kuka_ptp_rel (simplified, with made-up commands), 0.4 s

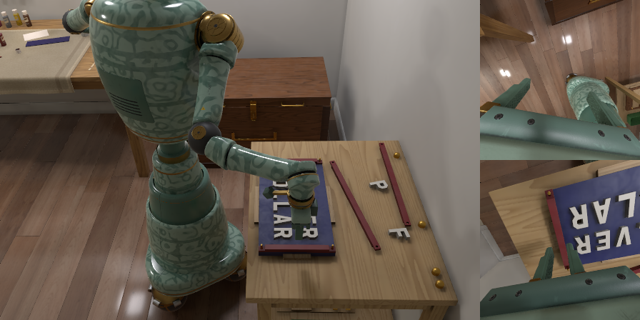R joints -52 12 87 84 92 -110 12, -194 -621 104, 0 0 -100, 87 50 0, 26. L joints 23 67 -46 108 87 -89 61, 349 383 73, 0 0 -100, 0 -100 0, 110. Torso joints 419. Base. Camera -925 -943 1055, 62 43 -65, 53 -84 -5

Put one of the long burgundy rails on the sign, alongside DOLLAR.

R: PTP_REL {A1 1.08, A2 1.56, A3 -2.95, A4 3.87, A5 1.26, A6 -2.41, A7 -4.92}
L: PTP_REL {A1 0.09, A2 -0.16, A3 -0.04, A4 -0.16, A5 0.02, A6 -0.12, A7 -0.01}
